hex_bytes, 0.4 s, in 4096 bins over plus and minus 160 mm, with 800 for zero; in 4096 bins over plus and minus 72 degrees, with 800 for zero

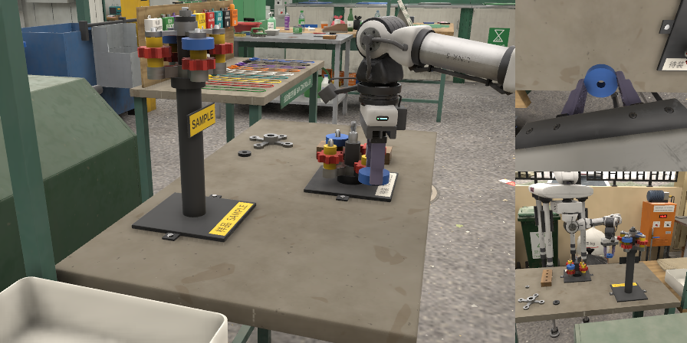R 198 304 875, 1 100 -1, 8 1 100, 48. Base. Camera 1265, 0 33 94, 100 0 0

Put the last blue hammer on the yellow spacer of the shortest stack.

7B9C9A6B77FF8018AFA6B800800800
